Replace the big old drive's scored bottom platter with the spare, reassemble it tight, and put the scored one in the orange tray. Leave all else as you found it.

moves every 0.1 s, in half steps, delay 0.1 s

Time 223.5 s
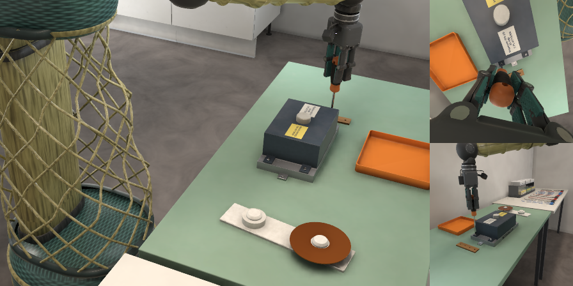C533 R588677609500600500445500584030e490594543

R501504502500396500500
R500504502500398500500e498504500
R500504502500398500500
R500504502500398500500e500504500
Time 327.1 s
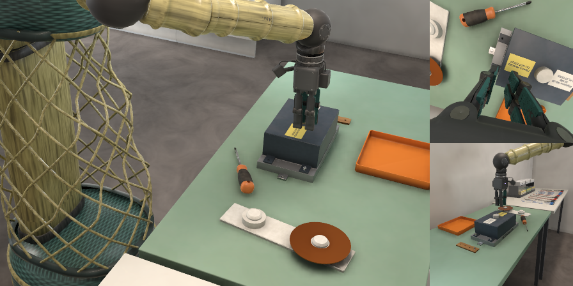C533 R560687559503600492548505587025e459592510

R486546441507614496500e473530483
R493552455507614496500e484538492
R503558474507612498500e494540500
R510562494508606500500e506542510
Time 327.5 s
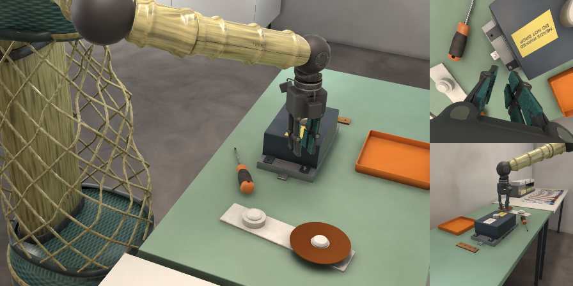C533 R558698547501600496598500520025e453599506

R515554508506588500500e511536513
R514538512504562499500e515528514
R508522510502536499500e508518508
R503508505
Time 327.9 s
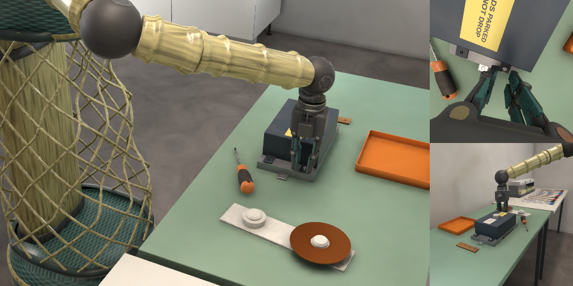C533 R560708548500600500593500463025e455607509

R500502502500504500500
hold
hold
R500508500500498500495
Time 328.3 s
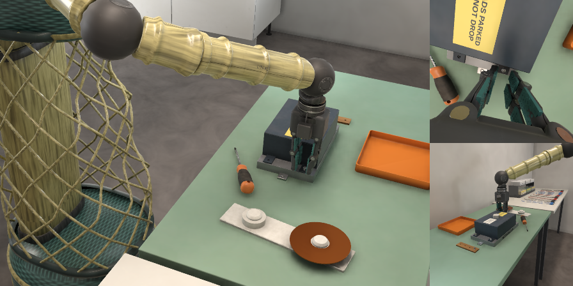C533 R561709549500600500591500459025e455608509

R501516502
R501518502
R501514502
R500508502
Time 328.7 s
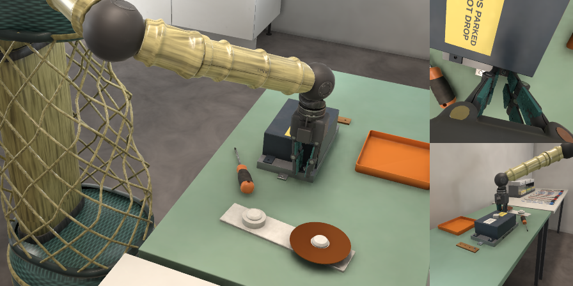C533 R561712549500600500591500460020e456609510

R500502502
hold
R500500500500500500480
hold
hold
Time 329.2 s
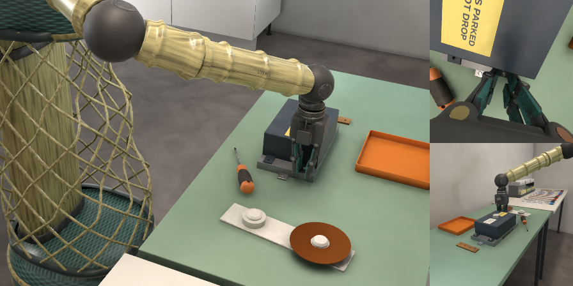C533 R561713549500600500592500460019e456610510

R500498502
hold
hold
R500498500
R500494500
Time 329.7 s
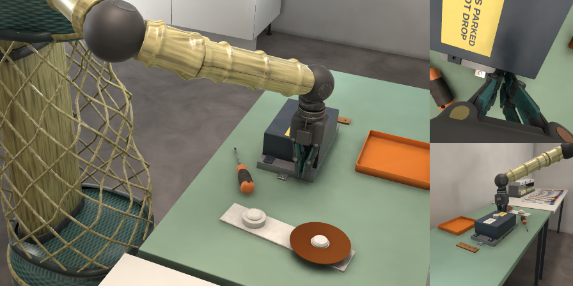C533 R561713549500600500592500460007e456610510

R500492502
R500496502
hold
hold
hold
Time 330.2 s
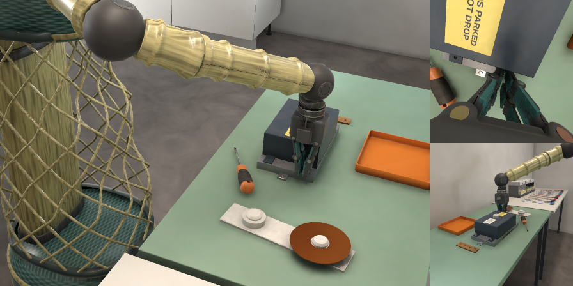C533 R561712549500600500592500460007e456609510

hold
hold
R501500502
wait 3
R500482502e497498497
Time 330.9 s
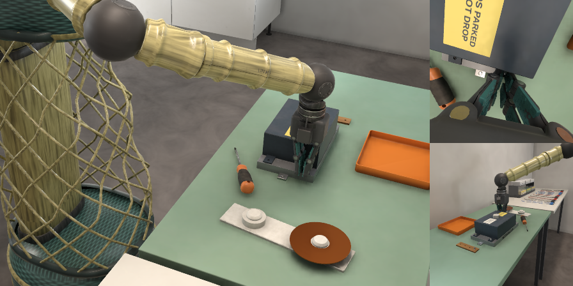C533 R561712549500600500592500460007e456609510

R500464500498498500500e490484491
R499438498498492500500e487468486
R500420502500486500500e491460487
R515408531502478500500e508456500
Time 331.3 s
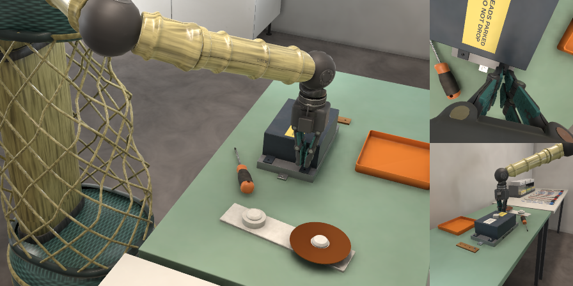C533 R561702549501600500593499464007e455606508

R529414565500470502500e536460521
R539436597500468502500e554474539
R546456611500470500500e567486552
R545478617500472500500e570496559
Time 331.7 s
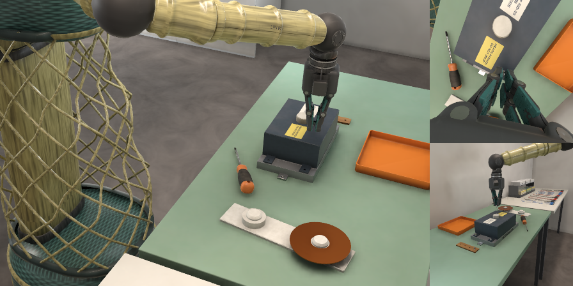C533 R568686564500600500599500484007e461598512

R545488617500474500500e570502565
R544504619500476500500e571510572
R547514617500476498500e566512574
R543530616500476498500e566520581
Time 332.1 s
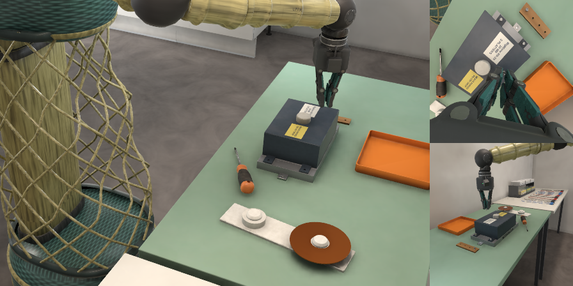C533 R578685590500600500600500504007e477598526

R540540611500476498500e561528584
R535560604500476498500e553544584
R534572593500476498500e547550584
R526588577500476498500e535554575
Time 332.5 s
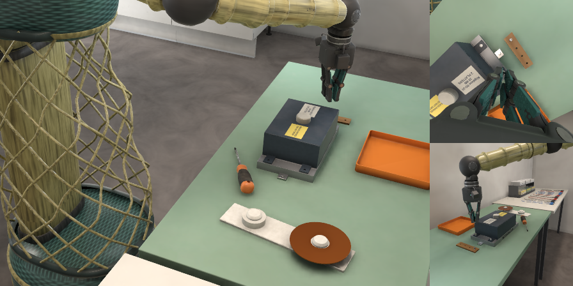C533 R587695613499600500597501523007e490604545

R518590560500478498500e525550564
R511574540500484498500e515544547
R505552522500490498500e507532529
R502526509e501514511
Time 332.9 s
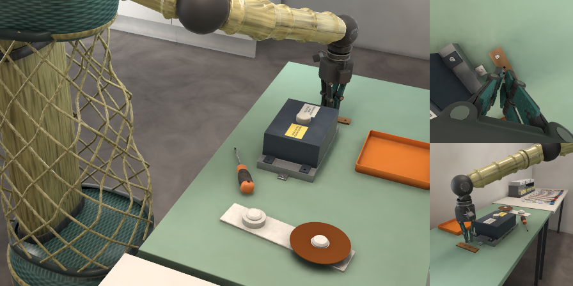C533 R590712625500600500593500536007e497615559

R500508502e503506505
Re502500500
hold
hold
R499502498498500500500
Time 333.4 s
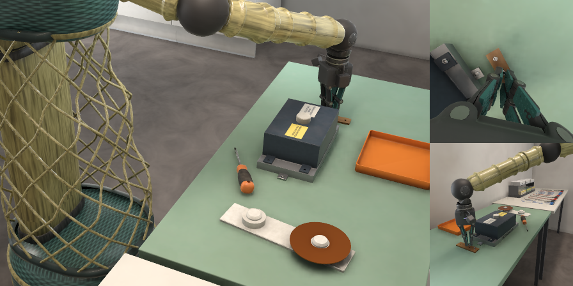C533 R590714626500600500593500537007e497617561

R499506496
R500508498
R500508500
R500508500
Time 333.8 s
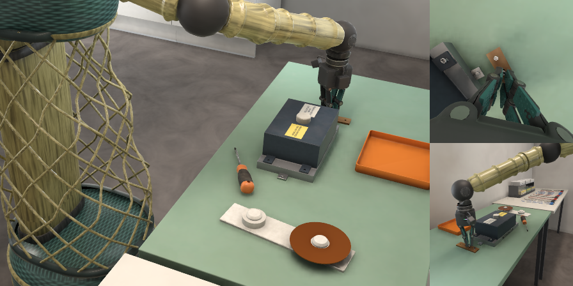C533 R590716625500600500593500537007e497617561

R500508500
R500508500
R500508502
hold
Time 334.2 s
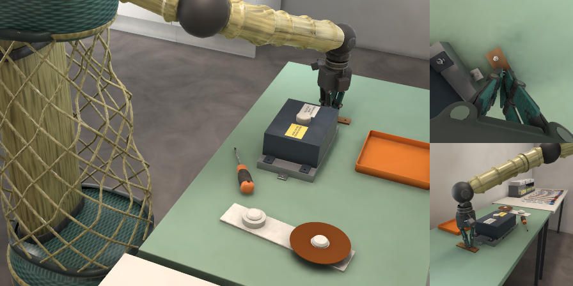C533 R590717625500600500593500537007e497618562

R500500500
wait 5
R500500502500500500514
R498500501
hold
